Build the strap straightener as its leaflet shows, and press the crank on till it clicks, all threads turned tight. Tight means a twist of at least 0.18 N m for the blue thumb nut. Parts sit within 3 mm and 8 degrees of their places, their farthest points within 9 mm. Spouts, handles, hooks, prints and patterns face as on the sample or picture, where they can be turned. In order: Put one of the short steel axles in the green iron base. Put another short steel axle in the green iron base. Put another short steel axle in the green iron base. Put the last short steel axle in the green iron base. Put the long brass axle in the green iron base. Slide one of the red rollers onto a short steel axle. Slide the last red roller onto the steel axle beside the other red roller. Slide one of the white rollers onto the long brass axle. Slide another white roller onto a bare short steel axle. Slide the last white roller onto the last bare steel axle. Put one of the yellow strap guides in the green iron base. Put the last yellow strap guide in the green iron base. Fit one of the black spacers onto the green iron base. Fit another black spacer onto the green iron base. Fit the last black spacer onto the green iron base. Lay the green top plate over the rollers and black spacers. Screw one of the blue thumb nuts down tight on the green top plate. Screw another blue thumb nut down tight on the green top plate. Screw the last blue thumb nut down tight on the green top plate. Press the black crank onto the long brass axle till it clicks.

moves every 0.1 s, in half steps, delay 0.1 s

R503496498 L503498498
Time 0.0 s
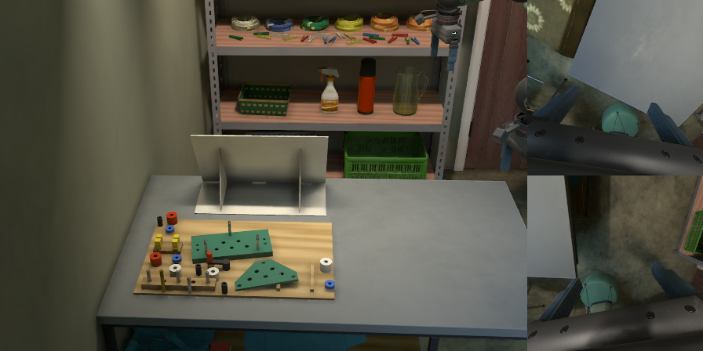C531 R637701748500600501478499598110e725666837 L644705579500600500478500598110e761668533

R513496488498498501500
R527496470497492502500
R545496446495486506500 L503496500
R562496426492482509500e494496492
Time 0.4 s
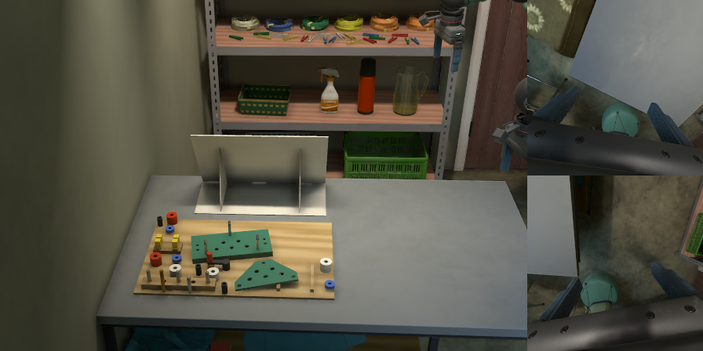C531 R640701744499600499475501597110e726666837 L644705579500600500479500598110e761668533

R574496415490480510500e496492491
R579494408488478511500e493492488
R576496408490478510500e488492484
R576496408490478510500e487490480
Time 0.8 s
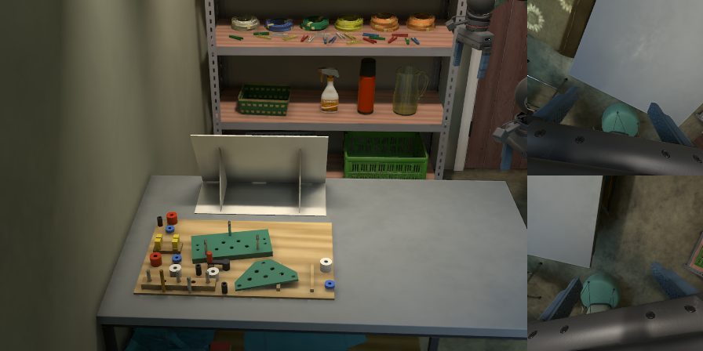C531 R654701727492599491461505592110e727665837 L644705579500600500479500598110e761667533

R576498411490478510500e486488478
R576496411490476513500e484488475
R577494410490476513500e483482470
R579496408491478512500e481480464
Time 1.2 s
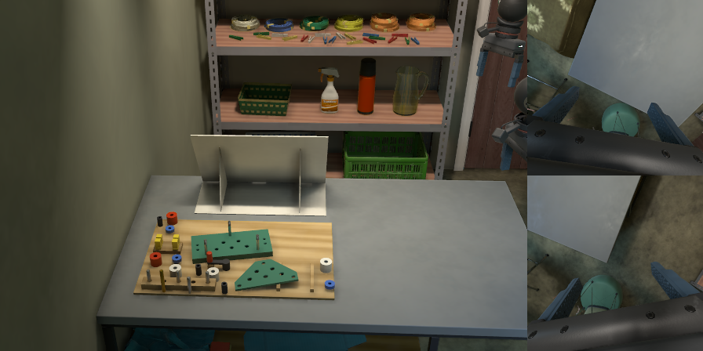C531 R669701708485598483446506584110e726662834 L644705579500600500479500598110e761667533

R579496408491478512500e479478458
R576496411492478513500e478478457
R577496410491478514500e478472451
R576496411491480514500e478470447
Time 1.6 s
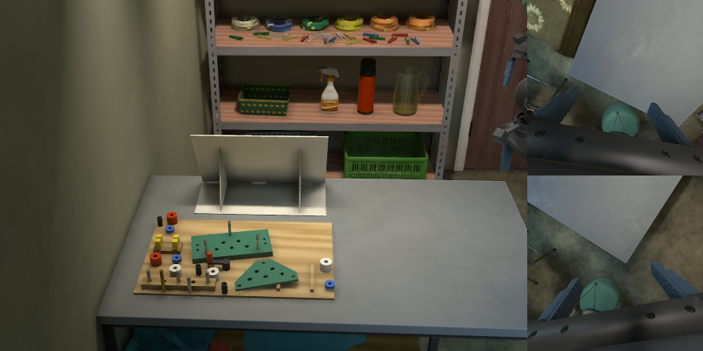C531 R685701690480595476433505574110e723656827 L644705579500600500479500598110e761668533

R574494415492480516500e478470444
R567496422494482515500e480472443
R553496438496484511500e482480453
R536496461496490505500e486488465
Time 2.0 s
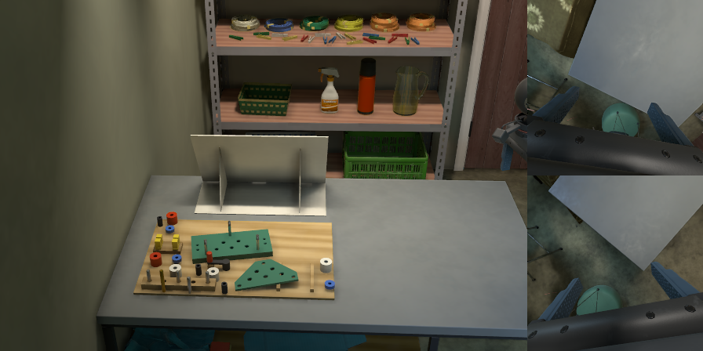C531 R699701672474591468423500564110e721649817 L644705578500600500479500598110e761667533

R520498480497494502500
R511498492
R506498498
hold
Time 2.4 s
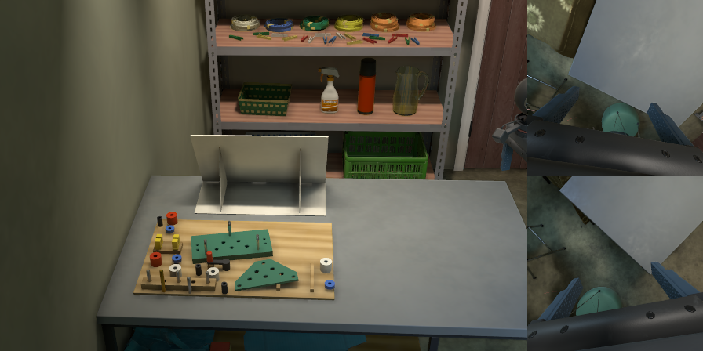C531 R703701668473590466421500561110e720646813 L644705578500600500479500598110e761668533

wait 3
R502496503
R504494505
hold
hold
R503498500501500502500
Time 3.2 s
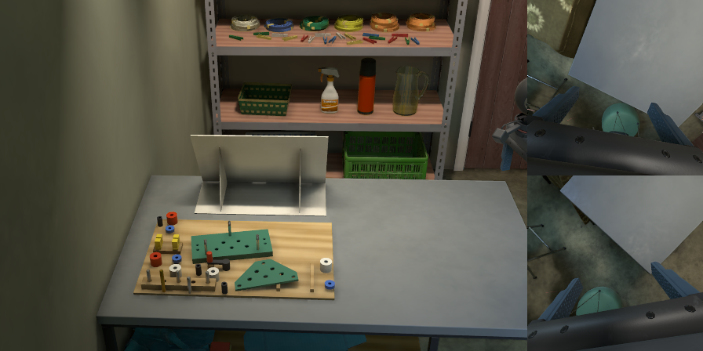C531 R703700668473590466421500561110e720646813 L644705578500600500479500598110e761668533

hold
B501499500
B503495501
B507490503
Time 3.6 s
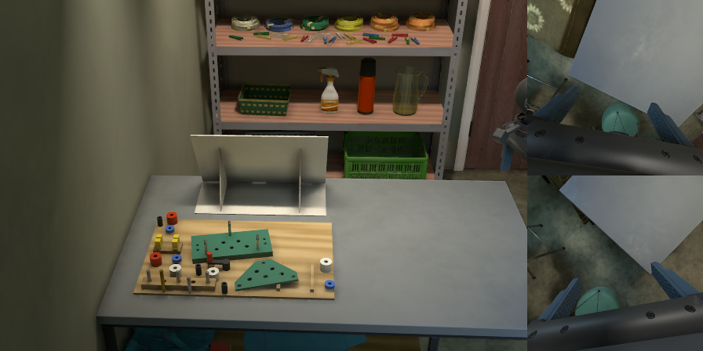C531 R703700668473590466421499561110e720645813 L644705578500600500479500598110e760668533

B510484505
B514479506
B517474507
B520470508
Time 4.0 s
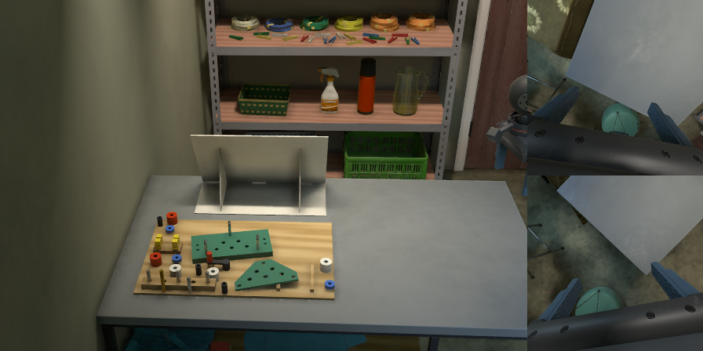C531 R697700672473590466420499560110e711646818 L639705582500600500477500597110e755668539

B523465509
B527461511
B529457512
R500498503 B532453512
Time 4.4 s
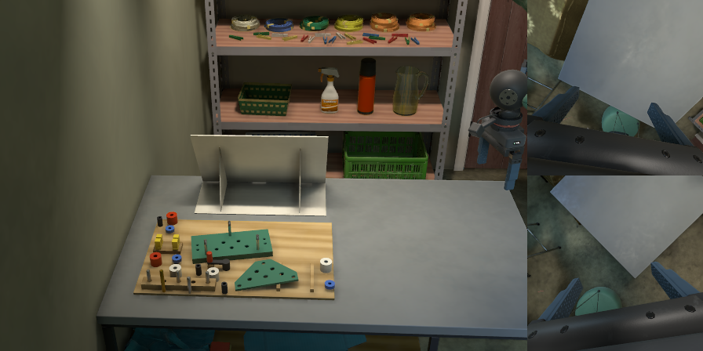C531 R687700679474590465418499558110e698646824 L631705587500600500475500597110e749668546

B533451513
B536448514
B537445515
B538443515
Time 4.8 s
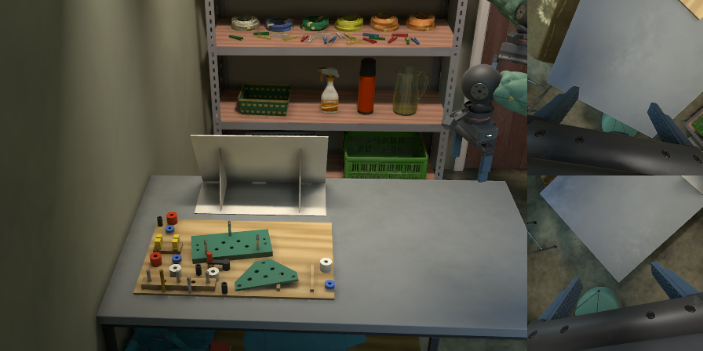C531 R670700690476590464416499555110e676646835 L617705596500600500471500596110e737668560

B539443516
B540441516
B539442516
B539442516
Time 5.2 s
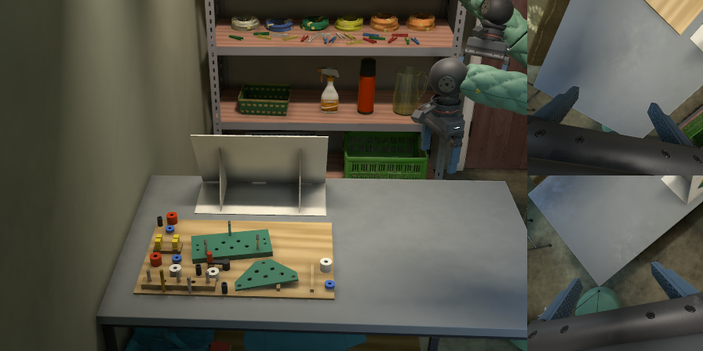C531 R649700702477590463414499551110e648646847 L601705606500600500467500594110e723668575

B540442516
B539443515
B537445515
B536447514
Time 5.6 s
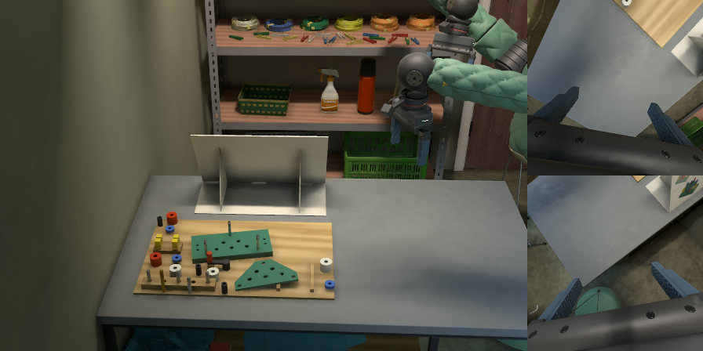C531 R628700713479590462412499547110e620645858 L584705615500600500463500593110e707668589

B534449514
B532453513
B529456512
B527460510
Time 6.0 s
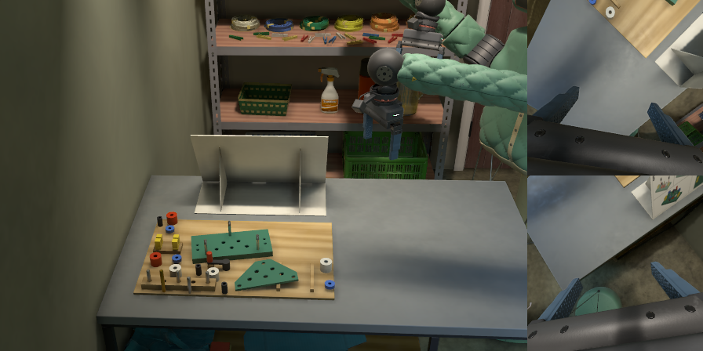C531 R608700722481590461410499543110e595646867 L569705622500600500459500591110e693668601

B525464510
B522468509
B519471508
B515477506
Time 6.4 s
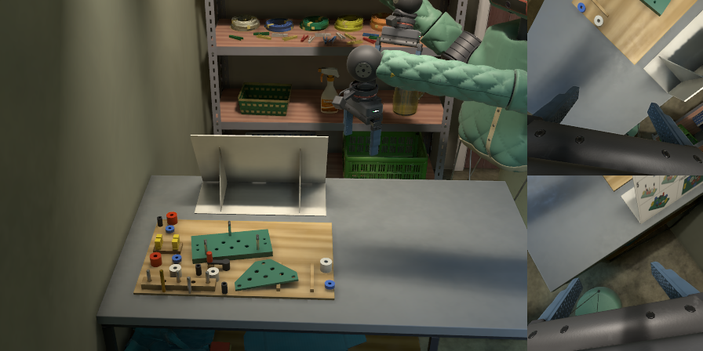C531 R594700728482590461409499540110e577645872 L557705627500600500456500590110e682667610

B512482505
B509487504
B505493502
hold
